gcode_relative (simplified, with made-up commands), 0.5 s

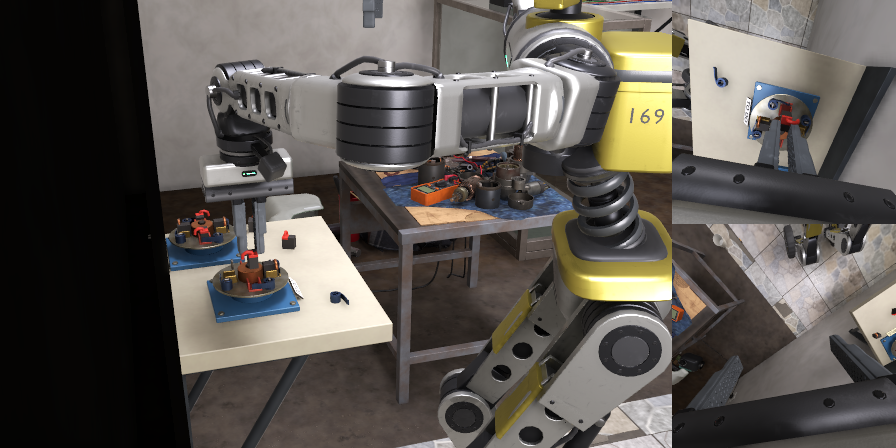R 344 -313 307, 0 0 -100, 0 100 0, 110. L 437 239 91, 0 0 -100, 91 42 0, 11. Base. Camera 168 1118 511, 16 -90 -40, -99 -17 -1

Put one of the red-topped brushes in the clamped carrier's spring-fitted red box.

T2 G91 G1 X-0.2 Y0.6 Z-10.4 A0.0 B0.0 C0.0 S0.0
